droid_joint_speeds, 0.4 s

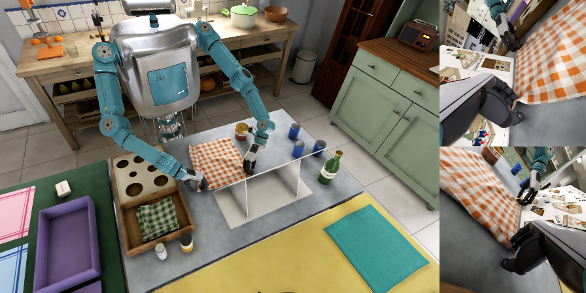R joints 52 19 -52 58 71 -50 -55, 586 -114 17, 16 -2 -99, 36 93 4, 29, tips 15 25 124, 21 69 125, 4 69 125. L joints 62 18 -63 35 102 -48 -82, 626 162 19, 19 -3 -98, -33 94 -10, 28, tips 15 -25 124, 21 -68 126, 4 -69 126. Torso joints 349. Base. Camera 1134 -360 928, -57 38 -73, 54 84 2

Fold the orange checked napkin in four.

[0.07, 0.04, -0.06, 0.31, -0.04, -0.28, 0.34, 0.52, 0.000, -0.005, 0.000, 0.000, 0.006, 0.000, 0.000, 0.003, 0.000, 0.01, 0.50, -0.31, 0.98, -0.09, -0.01, 0.66, 0.52, 0.000, 0.007, 0.000, 0.000, -0.008, 0.000, 0.000, -0.008, 0.000, -0.004, 0.000, 0.000, 0.000]
